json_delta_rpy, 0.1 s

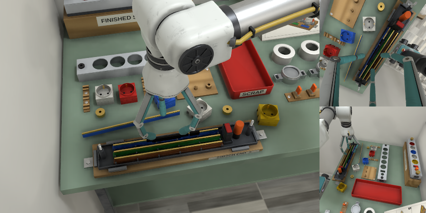R 477 38 80, 0 0 -100, -99 10 0, 58, tips 0 -35 199, 31 18 199, -31 18 199. Camera 125 138 645, 58 -14 -80, -27 -96 -2

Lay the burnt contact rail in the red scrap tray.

{"arm": {"position": {"x": 0.0, "y": -0.1, "z": -4.5}, "grip": 0.22, "thumb": {"thumb_x": 0.0, "thumb_y": 3.6, "thumb_z": 0.0}, "index": {"index_x": -2.9, "index_y": -2.2, "index_z": 0.0}, "middle": {"middle_x": 2.9, "middle_y": -2.2, "middle_z": 0.0}}}
